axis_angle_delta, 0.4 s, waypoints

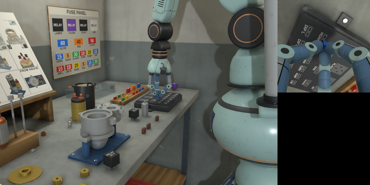R 305 -86 62, 1 0 -100, 100 1 1, 0, tips 0 -9 144, 4 5 144, -5 5 144. Base. Camera -36 836 329, 41 -88 -26, -91 -42 0

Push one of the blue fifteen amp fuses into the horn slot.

position: 0.1 0.1 -1.0; rotation: 0.02 0.04 -1.00 1.0; gripper: 4.4; thumb: 0.0 3.2 -2.5; index: -3.4 -2.2 -4.0; middle: 3.4 -2.2 -3.9
